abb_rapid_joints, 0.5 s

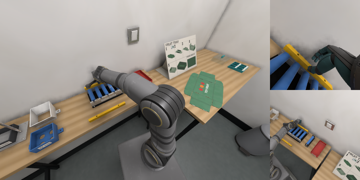R joints -20 5 6 103 -31 21 37, 537 208 76, 30 7 -95, 93 22 31, 24, tips 12 21 104, 17 57 106, 4 57 105. Torso joints 356. Camera 14 131 478, 64 -24 -73, -35 -94 0
MoveAbsJ [-20.4,5.0,5.8,102.7,-31.3,21.0,36.6], vmax, fine, tool0;
g_MoveTo 23.5;
Set_thumb [12.4,21.2,104.1];
Set_index [17.2,57.5,105.7];
Set_middle [3.8,57.1,105.1];
Set_torso [356.0];

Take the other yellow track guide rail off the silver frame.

MoveAbsJ [-21.9,5.9,4.3,105.8,-38.1,17.4,43.7], vmax, fine, tool0;
Set_thumb [12.5,21.2,104.1];
